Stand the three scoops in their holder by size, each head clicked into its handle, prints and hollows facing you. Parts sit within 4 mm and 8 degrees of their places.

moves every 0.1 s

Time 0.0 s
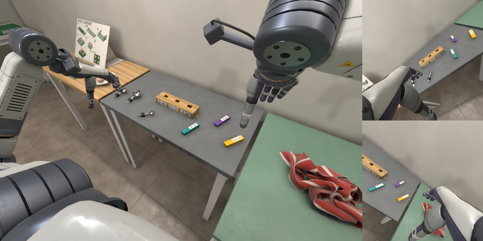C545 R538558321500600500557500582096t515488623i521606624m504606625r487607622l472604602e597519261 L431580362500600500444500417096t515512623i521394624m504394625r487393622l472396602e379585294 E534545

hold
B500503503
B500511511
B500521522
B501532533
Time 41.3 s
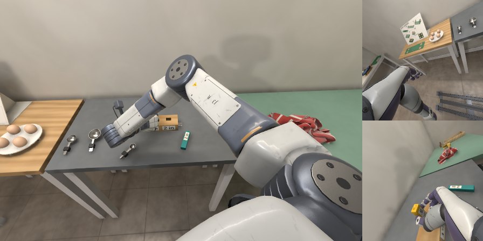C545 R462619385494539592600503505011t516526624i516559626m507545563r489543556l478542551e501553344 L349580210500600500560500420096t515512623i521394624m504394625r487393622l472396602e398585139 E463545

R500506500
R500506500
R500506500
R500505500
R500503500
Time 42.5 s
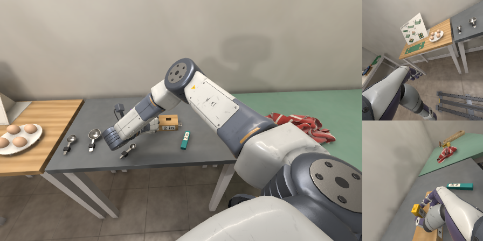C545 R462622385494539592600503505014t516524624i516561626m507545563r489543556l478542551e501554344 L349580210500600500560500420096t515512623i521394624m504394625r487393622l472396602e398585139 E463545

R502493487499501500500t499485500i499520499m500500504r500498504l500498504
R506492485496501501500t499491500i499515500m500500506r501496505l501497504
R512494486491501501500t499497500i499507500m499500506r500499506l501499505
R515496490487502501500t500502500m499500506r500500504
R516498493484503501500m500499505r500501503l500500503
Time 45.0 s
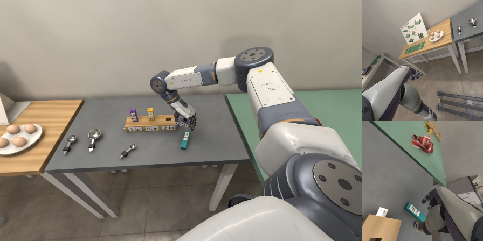C545 R501627370492597476597502476032t515514624i515580625m506543574r490540566l479539560e547550352 L349580210500600500560500420096t515512623i521394624m504394625r487393622l472396602e398585139 E463545

R508507500490501501500
R505506500492501500500
R502503501
R500502500
R500501499500500500500
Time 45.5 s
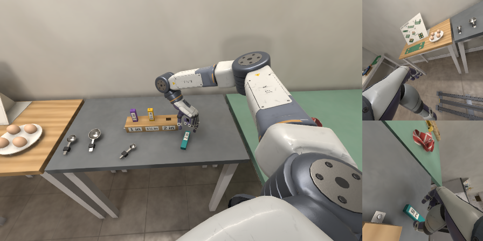C545 R504629369491593466597500475032t515514624i515580625m506543574r490540566l479539560e546553352 L349580210500600500560500420096t515512623i521394624m504394625r487393622l472396602e398585139 E463545

hold
hold
R500508501t500505500i500495500
R500517501
R500520500i500495500
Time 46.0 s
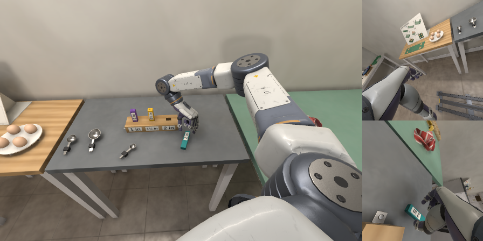C545 R504633369491593466597500475027t515517624i515576625m506543574r490540566l479539560e545555352 L349580210500600500560500420096t515512623i521394624m504394625r487393622l472396602e398585139 E463545

R500518500t500504500i500495500
R500514500t500504500i500495500
R500510500t500504500i500495500
R500505500t500504500i500495500m500500501
Rt500504500i500495500
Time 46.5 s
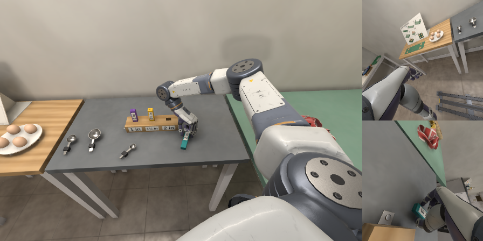C545 R504639369491593465597500475019t515523624i515570626m506543574r490540566l479539560e544558352 L349580210500600500560500420096t515512623i521394624m504394625r487393622l472396602e398585139 E463545

Rt500504500i500495500
Rt500504500i500494500
R500500500t500504500i500494500
Rt499505500i500494500
Rt500503499i501496499
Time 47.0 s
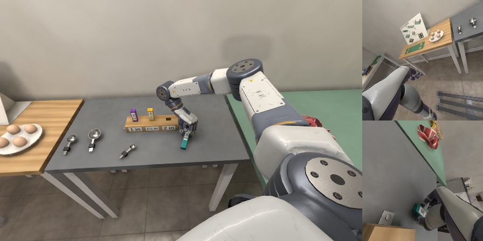C545 R504639369491593466597500475011t515527625i515563626m506543574r490540566l479539560e544558352 L349580210500600500560500420096t515512623i521394624m504394625r487393622l472396602e398585139 E463545

Rt501509498i502491497m500500498r500500498l500500498
Rt501514496i502485495m500500497r500500497
Rt501516495i502485494m500500497r500500497l501500497
Rt501517495i502484495m500500497r500500497
R500495500t502517495m500500497r500500497l501501497
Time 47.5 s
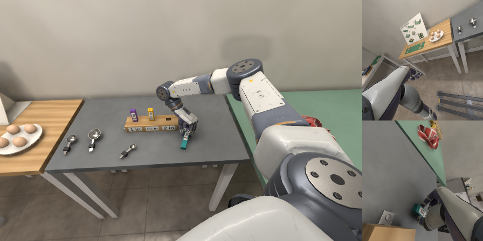C545 R504639369491593466597500475010t515528624i515561625m506544571r490540563l479539557e544558352 L349580210500600500560500420096t515512623i521394624m504394625r487393622l472396602e398585139 E463545

R499486501502500500500m500500497r500500497
R497478501507500501500m500500497r500500497l500500498
R496475501511500501500m500500497r500501497l500500498
R494475502515499502500
R493477503517499502500i503484494m500500497r500501498l500501498
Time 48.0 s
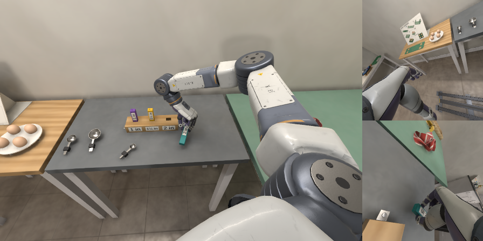C545 R502629371490597479597505475010t515528624i515562626m506544567r490541558l479540553e549551352 L349580210500600500560500420096t515512623i521394624m504394625r487393622l472396602e398585139 E463545

R492479504518499501500
R492480505519499501500m500500497r500501498l500501498e504484499
R490481506519499502500e502484499
R490482507518499502500
R489483508519500501500m500501499r499502499l500501500
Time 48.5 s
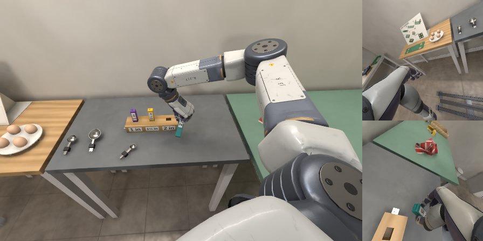C545 R497619375487598513597515481010t515528624i516562625m507544563r490541556l478541551e551544351 L349580210500600500560500420096t515512623i521394624m504394625r487393622l472396602e398585139 E463545

R489484510519500501500
R488486511519499502500
R488488512519499502500
R488491513519499502500
R489493515518499501500
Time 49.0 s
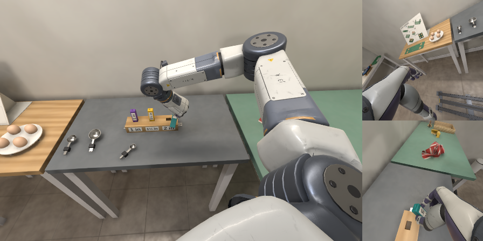C545 R491612382484588545597523489010t515528624i516562625m507545563r490543556l478542551e549541351 L349580210500600500560500420096t515512623i521394624m504394625r487393622l472396602e398585139 E463545

R490496516518499501500
R491499516517499501500
R494502514515499501500
R496504513513499501500
R497505510510500501500
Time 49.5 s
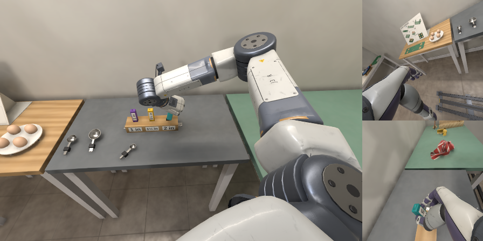C545 R487611390482573566596527497010t515528624i516562625m507545563r490543556l478542551e544542352 L349580210500600500560500420096t515512623i521394624m504394625r487393622l472396602e398585139 E463545

R499505508508500501500
R499503505506499501500
R500501502
hold
hold
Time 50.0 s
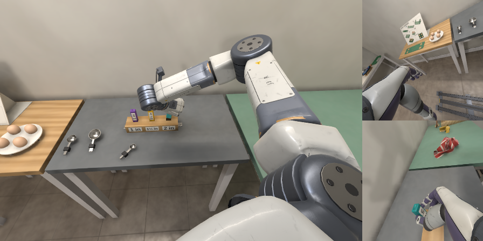C545 R486612393481565573596528501010t515528624i516562625m507545563r490543556l478542551e543543352 L349580210500600500560500420096t515512623i521394624m504394625r487393622l472396602e398585139 E463545

hold
hold
R499501500498502500500
R498502500497503501500
R498503500
R500504500499501500500
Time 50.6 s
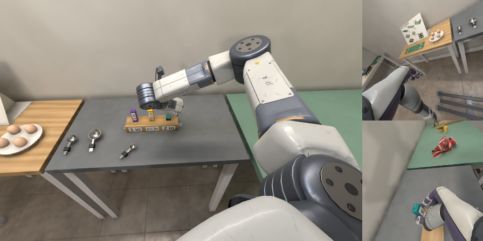C545 R486613393482567572596529497010t515528624i516562625m507545563r490543556l478542551e542543352 L349580210500600500560500420096t515512623i521394624m504394625r487393622l472396602e398585139 E463545

R501504500
R500504499501500499500t503516496
R499503499505500496500
R499501498510500493500
R498501496511500492500
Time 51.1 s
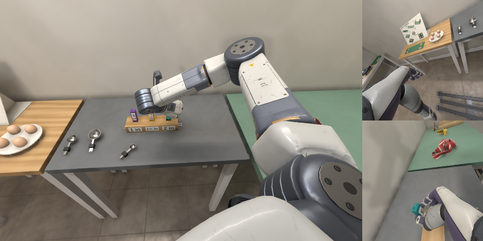C545 R486615393486563576597524499010t516528624i516561625m507545563r490543556l478542551e538545352 L349580210500600500560500420096t515512623i521394624m504394625r487393622l472396602e398585139 E463545

R497502495509500493500e481502500
R496502494508500494500e480500499
R496501495507500495500e484502499
R496502494507500495500
R496502495507500496500
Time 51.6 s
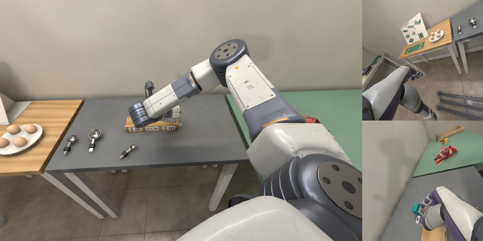C545 R484615391492552585599513502010t517528624i516561625m507545563r490543556l478542551e530546352 L349580210500600500560500420096t515512623i521394624m504394625r487393622l472396602e398585139 E463545

R497503495507500496500
R497503495506500496500t501517495i502485495
R496503495506500496500
R497503495505500496500
R497504495505500497500
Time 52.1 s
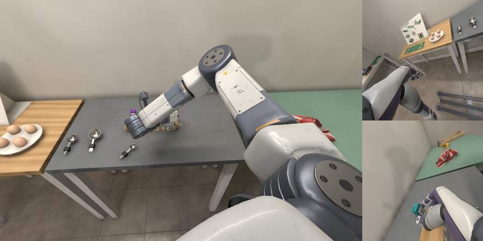C545 R483616388495543590600506503010t516528624i516562625m507545563r490543556l478542551e523549351 L349580210500600500560500420096t515512623i521394624m504394625r487393622l472396602e398585139 E463545

R497504496505500498500
R497505497504500498500
R498505497502500498500
R499506498501500499500
R499506499
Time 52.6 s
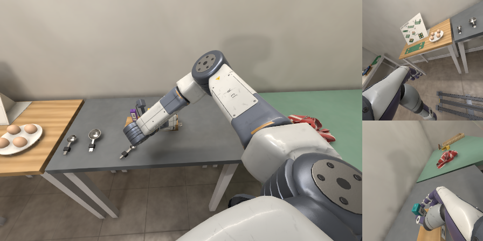C545 R482619387496538592600502503010t516528624i516562625m507545563r490543556l478542551e519553350 L349580210500600500560500420096t515512623i521394624m504394625r487393622l472396602e398585139 E463545

R500506500
R500506500
R500506500
R500505500
R500504500
